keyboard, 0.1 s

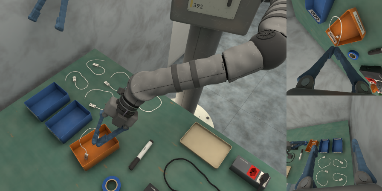R -340 487 682, -37 60 -71, -84 10 53, 124. L -146 687 325, -60 73 -34, 80 55 -23, 0. Camera 810, 0 80 60, 100 -1 0

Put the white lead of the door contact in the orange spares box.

L> a9 f7 s4 k2 e3 l1
